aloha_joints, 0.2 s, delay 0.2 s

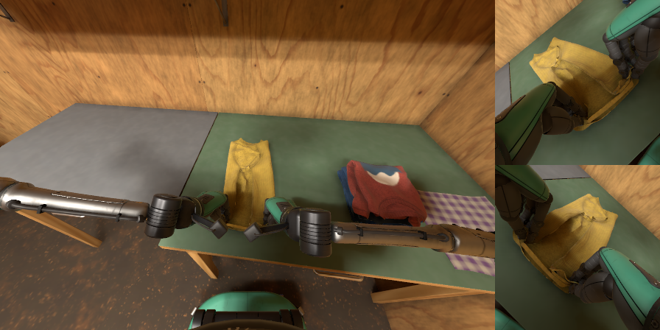R joints 58 54 -87 140 18 -77 84, 339 -62 818, -4 11 -99, 99 15 -2, 0, tips 15 38 125, 22 51 126, 4 53 125, -12 47 122, -28 49 109. L joints 100 55 -126 138 25 -50 90, 354 72 819, -6 -15 -99, -93 37 0, 0, tips 12 -44 125, 21 -55 127, 3 -52 125, -13 -47 122, -28 -49 110. Torso joints 241. Base. Head 0 40. Camera 139 0 1292, 68 0 -74, 0 -100 0
[1.747, 0.963, -2.199, 2.400, 0.431, -0.864, 1.577, 0.00, 0.012, -0.044, 0.125, 0.021, -0.055, 0.127, 0.003, -0.052, 0.125, -0.013, -0.047, 0.122, -0.028, -0.049, 0.110, 1.015, 0.936, -1.526, 2.443, 0.321, -1.341, 1.471, 0.00, 0.015, 0.038, 0.125, 0.022, 0.051, 0.126, 0.004, 0.053, 0.125, -0.012, 0.047, 0.122, -0.028, 0.049, 0.109, 0.241, 0.000, 0.000, 0.000, 0.001, 0.701]

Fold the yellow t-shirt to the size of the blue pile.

[1.785, 0.972, -2.189, 2.413, 0.491, -0.869, 1.549, 0.00, 0.019, -0.076, 0.109, 0.019, -0.034, 0.118, 0.004, -0.046, 0.122, -0.013, -0.047, 0.122, -0.028, -0.049, 0.110, 1.059, 0.938, -1.512, 2.459, 0.379, -1.360, 1.466, 0.00, 0.019, 0.074, 0.108, 0.019, 0.031, 0.117, 0.005, 0.044, 0.121, -0.012, 0.047, 0.122, -0.028, 0.049, 0.109, 0.241, 0.000, 0.000, 0.000, 0.001, 0.702]
